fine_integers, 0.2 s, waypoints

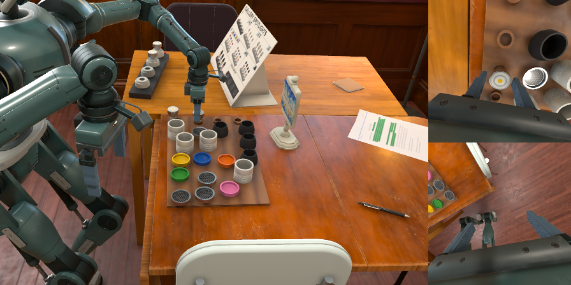R 400 -330 319, 1 0 -100, 0 -100 0, 110. L 421 338 49, 1 0 -100, 21 -98 0, 53. Base. Camera 693 -911 838, -13 80 -58, 98 20 5
39960,-33045,31911,-31415,3,-157,11000,42109,33790,4855,31218,3267,83,5314,0,0,0

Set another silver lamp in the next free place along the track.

39954,-33046,31906,-31415,2,-159,11000,42101,33793,4881,31221,3271,162,5314,-6,0,1
